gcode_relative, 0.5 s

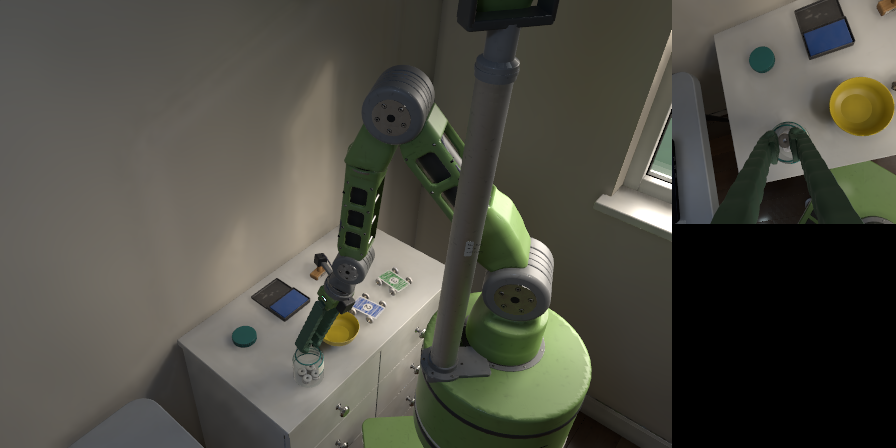R 239 406 139, 14 31 -94, 61 -77 -17, 16. Camera -746 409 1299, 78 -5 -63, -6 -100 1

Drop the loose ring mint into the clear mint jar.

G91 G1 X-1.5 Y0.7 Z-0.6 A0.0 B-0.4 C0.6 S30.0
